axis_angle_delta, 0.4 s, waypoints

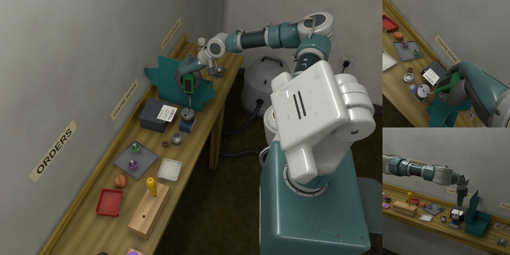R 344 -570 255, 1 -2 -100, 100 3 1, 35, tips 16 21 124, 21 72 126, 4 71 125, -13 71 122, -28 68 109. Base. Camera 221 311 1185, 8 -59 -81, -99 -12 0

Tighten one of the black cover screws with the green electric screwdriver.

position: -0.1 -0.1 -0.9; rotation: 0.29 0.87 0.40 0.4; gripper: 2.1; thumb: 0.1 4.3 -1.8; index: -0.1 -2.7 -0.9; middle: 0.0 -1.4 -0.5; ring: 0.1 -0.7 -0.2; little: 0.0 0.0 0.0
base: 0.0 0.0 0.0
